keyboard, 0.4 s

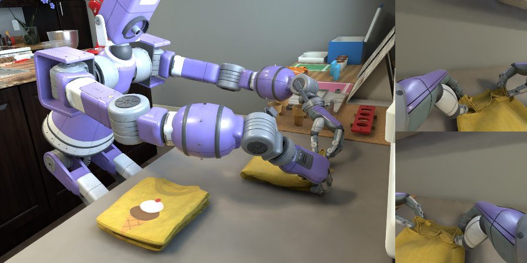R 253 400 684, 22 79 57, 90 7 -44, 11, tips 15 34 124, 21 60 125, 4 61 126, -13 60 121. L 327 398 817, -38 78 -49, -84 -7 54, 13, tips 15 -33 125, 21 -61 126, 4 -61 125, -13 -61 122. Base. Camera 442, -2 36 93, 100 5 0

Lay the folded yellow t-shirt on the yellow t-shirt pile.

R> d4 r1 s4 z19 thumb 0 -4 0 index 0 6 0 middle 0 6 0 ring 0 6 0 L> d5 r1 s1 z16 thumb 0 4 0 index 0 -6 0 middle 0 -6 0 ring 0 -6 0
